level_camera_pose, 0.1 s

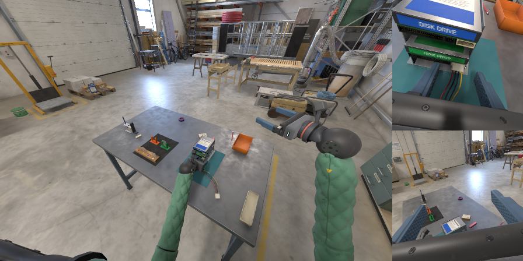R 293 272 450, -51 7 86, 85 -10 51, 110. L 39 727 597, 44 51 74, 86 1 -52, 61. Camera 776, 0 61 79, 100 0 0
R573568362449507586585490551110 L510682399544551574586501448061

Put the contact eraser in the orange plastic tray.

R573568362450507586585490551110 L507677395544551574586501448065
